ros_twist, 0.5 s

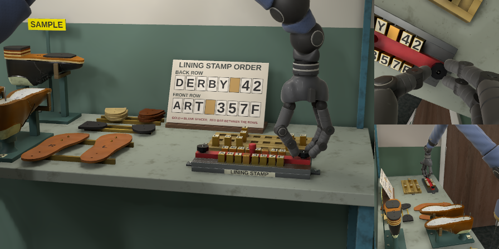R 351 -950 862, 0 -1 -100, 25 -97 0, 19, tips 0 -20 176, 15 22 177, -15 20 177. Base. Camera -1084 -784 1294, 96 7 -25, 7 -100 -1

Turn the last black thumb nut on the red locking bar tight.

twist: {linear: {x: 0.006, y: -0.001, z: 0.000}, angular: {x: 0.00, y: -0.02, z: -1.92}}
gripper: {position: 0.004}
thumb: {thumb_x: 0.000, thumb_y: 0.007, thumb_z: -0.001}
index: {index_x: 0.000, index_y: -0.004, index_z: 0.000}
middle: {middle_x: 0.000, middle_y: -0.006, middle_z: -0.001}
cmd_vel: {linear: {x: 0.000, y: 0.000}, angular: {z: 0.000}}
